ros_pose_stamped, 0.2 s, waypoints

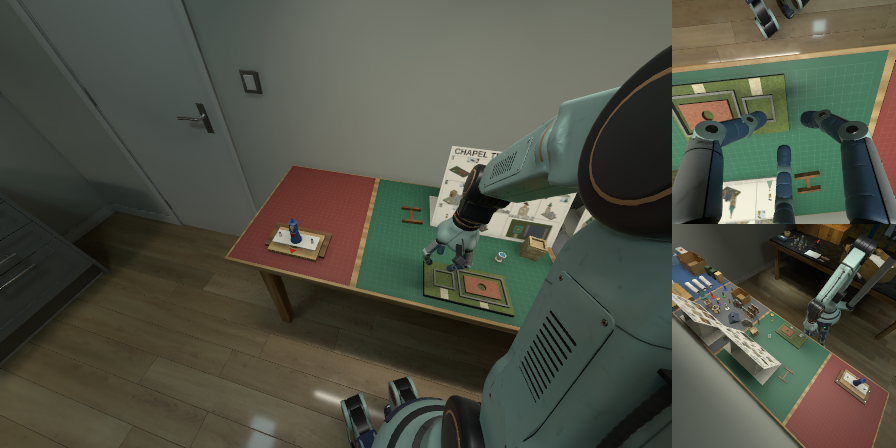R 308 -189 135, 1 4 -100, 92 39 3, 46, tips 0 -31 147, 26 15 147, -27 16 147. Base. Camera 51 188 656, 66 -19 -73, -28 -96 0
pose: {position: {x: 0.3081, y: -0.1894, z: 0.1353}, orientation: {x: -0.550, y: -0.835, z: -0.019, w: 0.006}}
gripper: {position: 0.0457}
thumb: {thumb_x: 0.0000, thumb_y: -0.0312, thumb_z: 0.1467}
index: {index_x: 0.0263, index_y: 0.0150, index_z: 0.1466}
middle: {middle_x: -0.0268, middle_y: 0.0156, middle_z: 0.1466}
base: {forward: 0.0000, left: 0.0000, turn_left: 0.000}

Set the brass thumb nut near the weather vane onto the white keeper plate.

pose: {position: {x: 0.2727, y: -0.2388, z: 0.1354}, orientation: {x: -0.590, y: -0.808, z: -0.010, w: 0.006}}
gripper: {position: 0.0458}
thumb: {thumb_x: 0.0000, thumb_y: -0.0314, thumb_z: 0.1467}
index: {index_x: 0.0259, index_y: 0.0147, index_z: 0.1462}
middle: {middle_x: -0.0271, middle_y: 0.0159, middle_z: 0.1467}
